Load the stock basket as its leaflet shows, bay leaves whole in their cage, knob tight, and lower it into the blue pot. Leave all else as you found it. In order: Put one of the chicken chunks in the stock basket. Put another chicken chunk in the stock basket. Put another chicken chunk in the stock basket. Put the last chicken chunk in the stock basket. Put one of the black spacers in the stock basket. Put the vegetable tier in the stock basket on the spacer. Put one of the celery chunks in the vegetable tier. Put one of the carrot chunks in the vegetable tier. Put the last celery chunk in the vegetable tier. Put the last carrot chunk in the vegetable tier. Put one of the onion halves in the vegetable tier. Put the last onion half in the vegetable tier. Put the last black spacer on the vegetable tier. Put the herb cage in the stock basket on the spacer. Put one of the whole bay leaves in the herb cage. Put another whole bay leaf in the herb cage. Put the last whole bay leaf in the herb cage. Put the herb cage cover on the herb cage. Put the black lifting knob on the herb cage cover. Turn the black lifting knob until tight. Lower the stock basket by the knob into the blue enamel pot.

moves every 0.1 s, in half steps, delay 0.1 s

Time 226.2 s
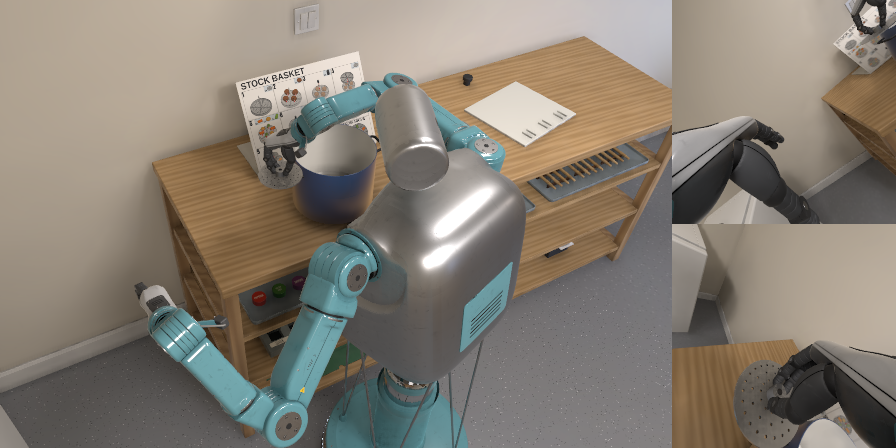C545 R470759561500600500414500550014t515531624i524561625m506560625e544726598 L417758442480594528555534424096t515512623i521394624m504394625e478778400

B499496500
B498490500
B497483500
B496476500
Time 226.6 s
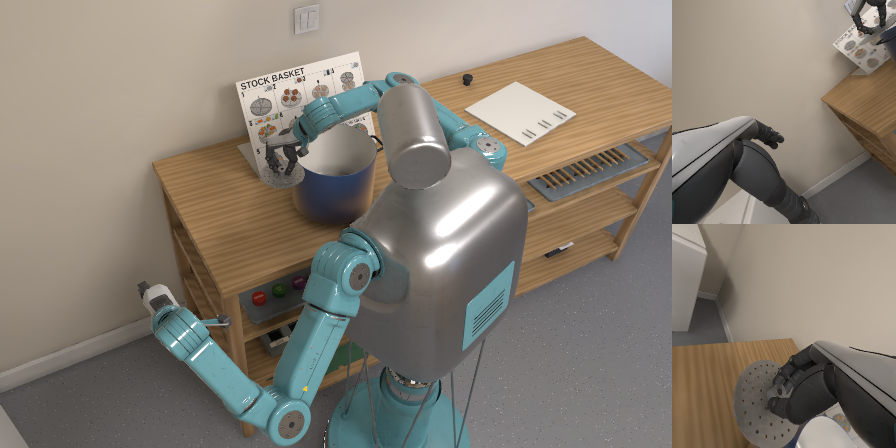C545 R473759563500600500414500550014t515531624i524561625m506560625e546726599 L419758443480594528555534424096t515512623i521394624m504394625e479778401

B495470500
B494464500
B492458501
B491453501
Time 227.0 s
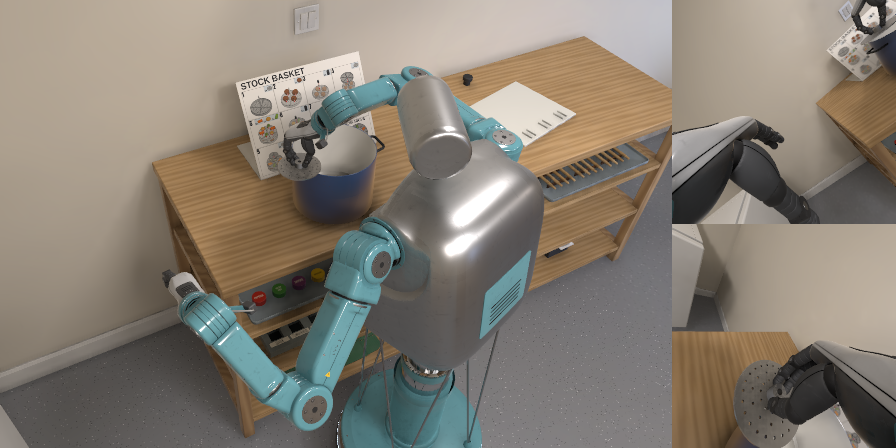C545 R484759571500600500414500550014t515531624i524561625m506560625e556726607 L431758452480594528555534424096t515512623i521394624m504394625e490778409

B491449500
B490444500
B489440500
B489437500
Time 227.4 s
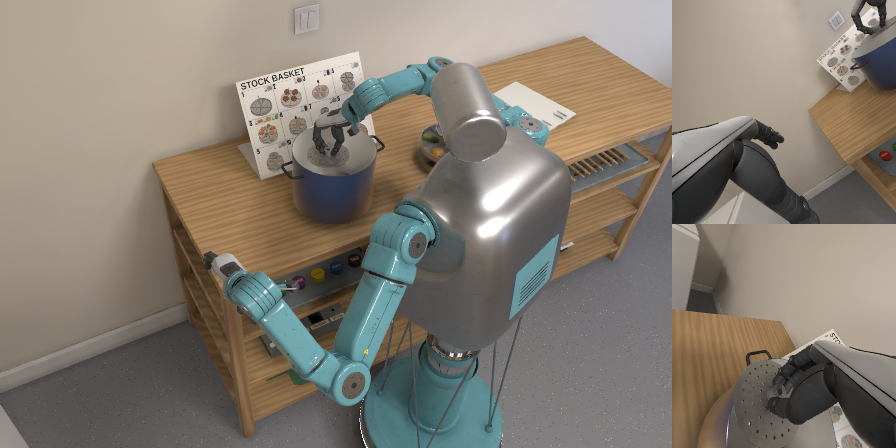C545 R504759585500600500414500550014t515531624i524561625m506560625e575726620 L451758465480594528555534424096t515512623i521394624m504394625e509778422

Rt500511497i499493498m500494498 B488434501
Rt500512497 B488432501
Rt500514496i498492498m500492497 B488432500
Rt501517495i498491497m500491496 B487431500
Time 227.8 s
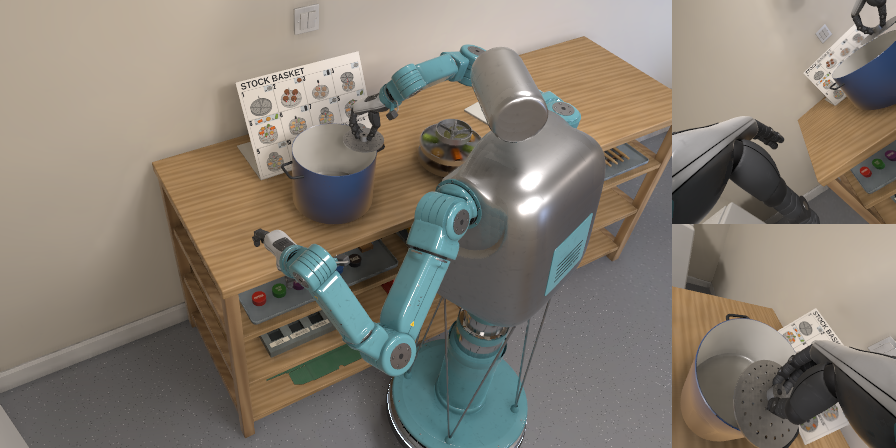C545 R529759603500600500413500550014t515531624i524561625m506560625e599726638 L476758483480594528555534424096t515512623i521394624m504394625e533778439

Rt501518494 B487431501
B488432501
Rt501515495i499492497m500493496 B488433500
Rt500512497i499494498m500494497 B488435500
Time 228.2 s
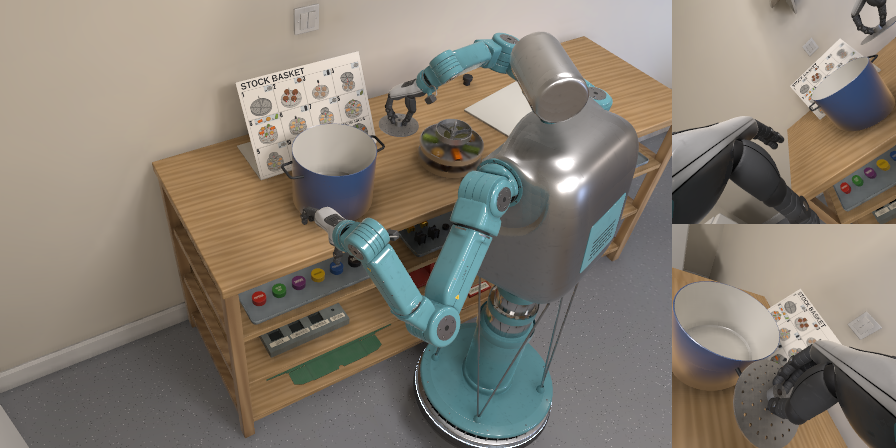C545 R554759621500600500413500550014t515531624i524561625m506560625e624726656 L501758501480594528555534424096t515512623i521394624m504394625e559778458

B489438500
B490442501
Rt501512496 B490446501
Rt502513496 B491450500
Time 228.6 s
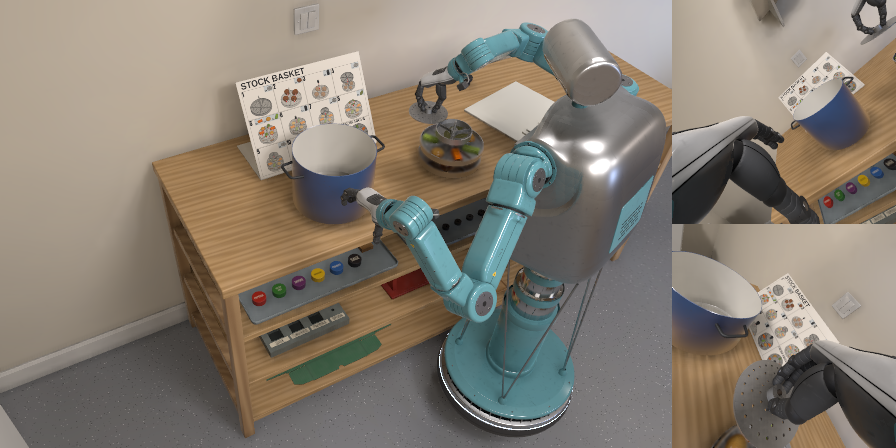C545 R576759637500600500413500550015t514530624i524561625m506560625e647726673 L524758517480594528555534424096t515512623i521394624m504394625e582778474

Rt502515495i498492497m500492497 B492455500
Rt502516495 B493460500
Rt501512497i499494498m500494498 B494466500
B495473500
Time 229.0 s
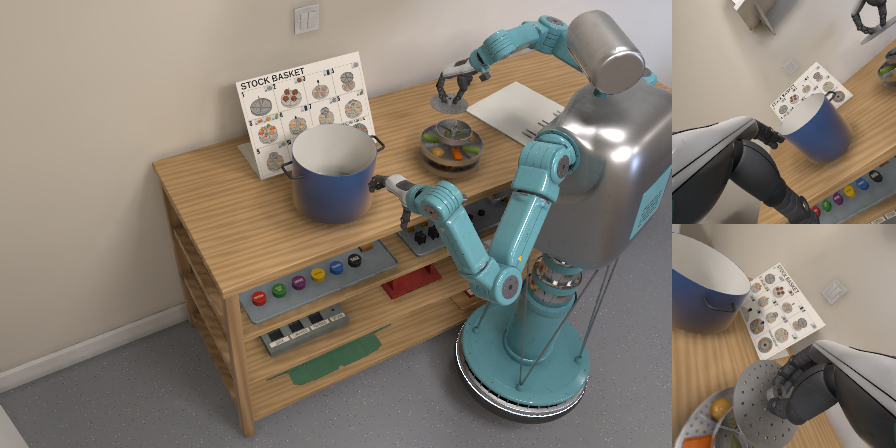C545 R592759649500600500413500550014t514530624i524561625m507560625e664726685 L540758529480594528555534424096t515512623i521394624m504394625e599778486

B496480500
Rt501513496i498493498m499493497 B497486500
Rt502515495m499492496 B499492500
Rt502517495i498491497m499491496
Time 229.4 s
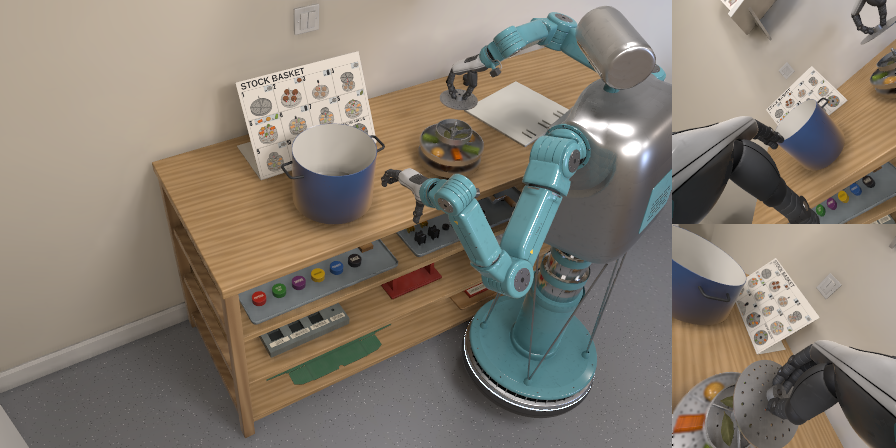C545 R599759653500600500413500550015t514530624i524561625m506560625e672726690 L547758533480594528555534424096t515512623i521394624m504394625e607778492

Rt502518495
hold
hold
hold
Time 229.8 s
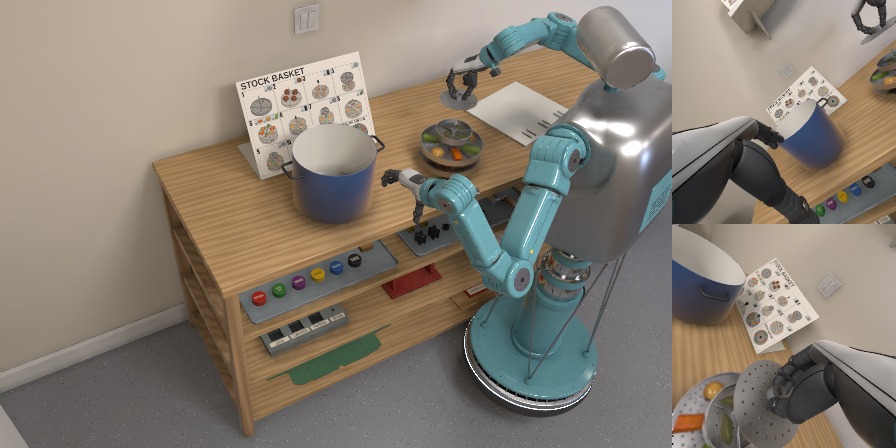C545 R599759653500600500413500550014t515531624i524561625m506560625e673726691 L546758533480594528555534424096t515512623i521394624m504394625e607778492

hold
hold
R500518497
R502540493
R503554492
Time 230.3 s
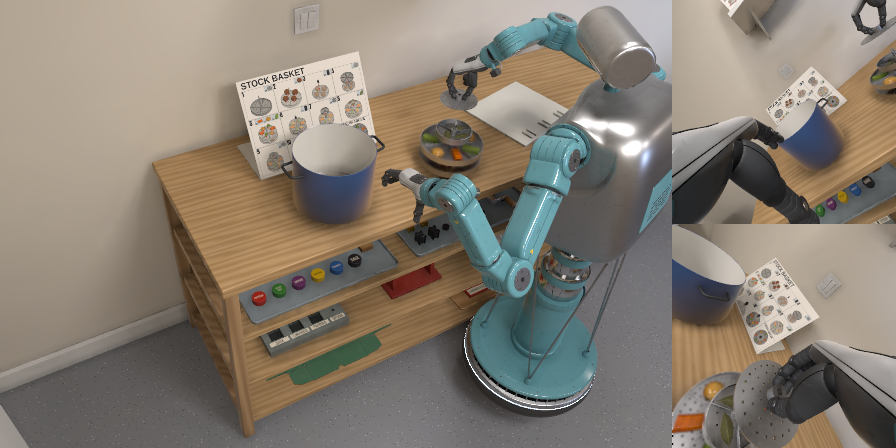C545 R599761653500600500413500550014t515531624i524561625m506560625e673727691 L547758533480594528555534424096t515512623i521394624m504394625e607778492

R502558493
R500552494t501511496i499493497m500494497
R502540496
R502522496i499493498
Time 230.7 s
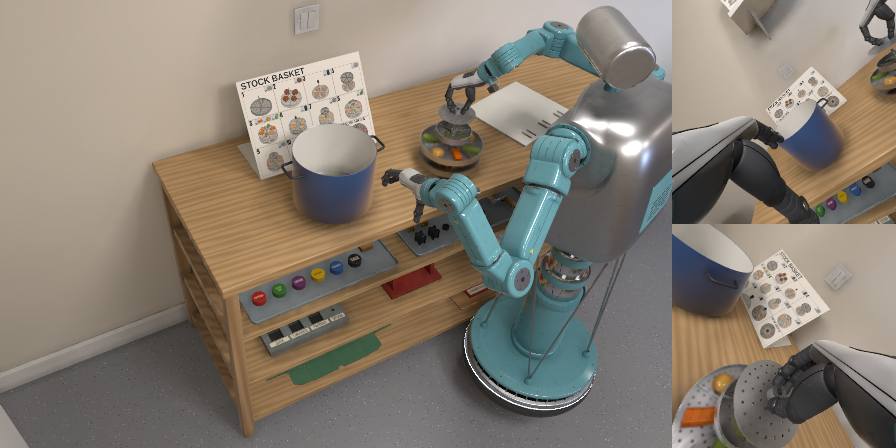C545 R599772652500600500413500550014t515531624i524561625m506560625e673734691 L547758533480594528555534424096t515512623i521394624m504394625e607778492

R500506500t501513497
hold
hold
R500508500
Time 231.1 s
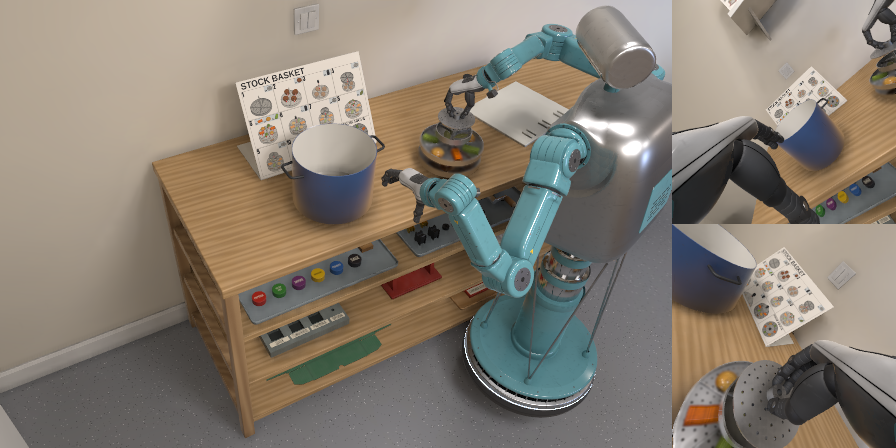C545 R600775652500600500413500550014t515530624i524560625m506560625e673735691 L547758533480594528555534424096t515512623i521394624m504394625e607778492

R503516500
R503518500
R500514500
R499512498
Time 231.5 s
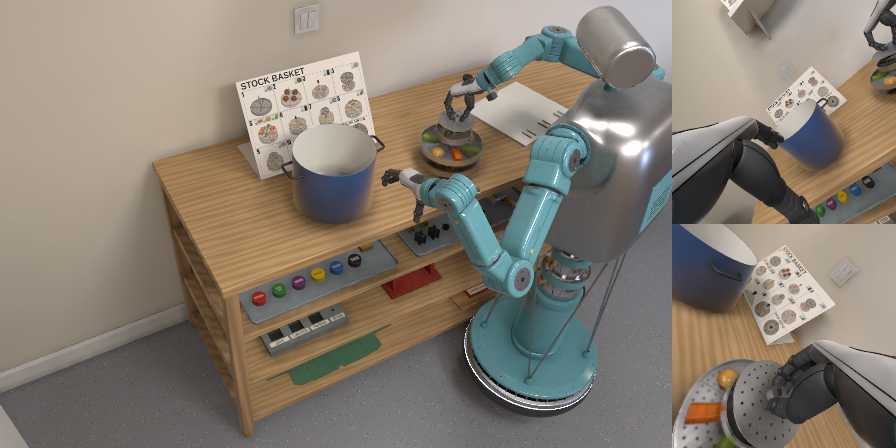C545 R600778652500600500413500550014t515530624i524561625m506560625e673737691 L547758533480594528555534424096t515512623i521394624m504394625e607778492

R500512500
hold
R500502500
hold
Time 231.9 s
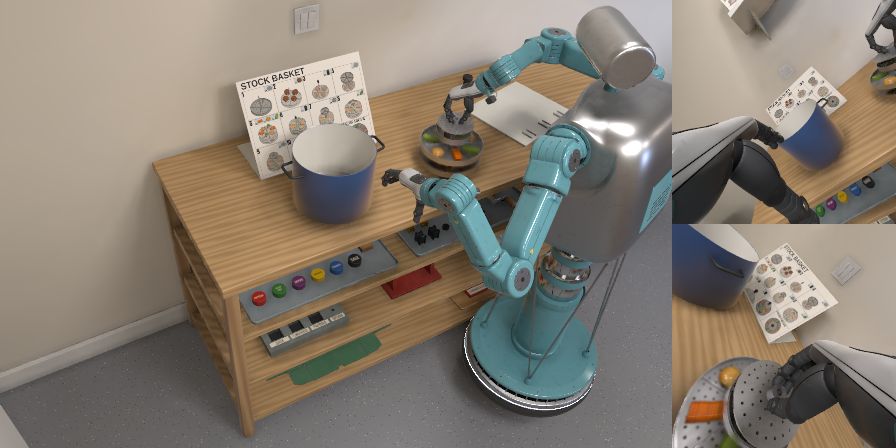C545 R600780652500600500413500550014t515530624i524561625m506560625e673738691 L547758533480594528555534424096t515512623i521394624m504394625e607778492

hold
R500510500t501511497i498494498m501495498
R500518500t501509497i498495498m501496498e501504502
R500514500t501508498m500497499e501500502
Rt501507498i499496499m500497499
